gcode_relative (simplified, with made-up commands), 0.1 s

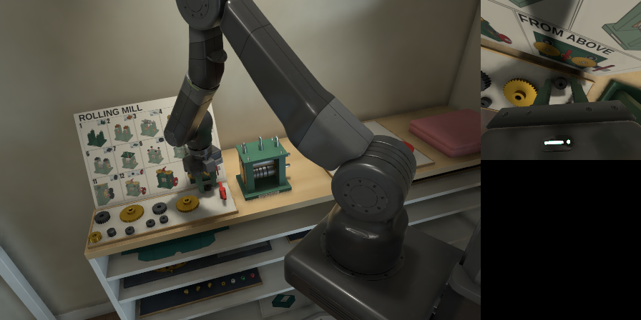R 554 28 26, 0 0 -100, -11 -99 0, 37. Camera -110 457 629, 63 -55 -55, -70 -71 -9

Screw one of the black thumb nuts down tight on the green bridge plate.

G91 G1 X0.0 Y0.0 Z0.0 A0.0 B0.0 C0.0 S0.0
